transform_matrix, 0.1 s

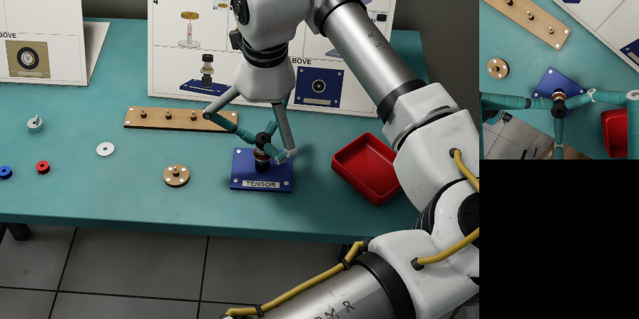R 524 -391 930, 0 0 -100, -7 -100 0, 19, tips 0 -16 167, 14 8 167, -14 8 167. Base. Camera -38 -342 1622, 62 -1 -78, -4 -100 -1
matrix: 0.998 -0.066 0.001 0.524 -0.066 -0.998 -0.005 -0.391 0.001 0.004 -1.000 0.930; gripper: 0.019; thumb: 0.000 -0.016 0.167; index: 0.014 0.008 0.167; middle: -0.014 0.008 0.167
base: 0.000 0.000 0.000

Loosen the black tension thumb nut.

matrix: 0.839 0.544 0.002 0.525 0.544 -0.839 -0.002 -0.391 0.001 0.003 -1.000 0.931; gripper: 0.005; thumb: 0.000 -0.007 0.162; index: 0.004 0.001 0.161; middle: -0.003 0.002 0.160
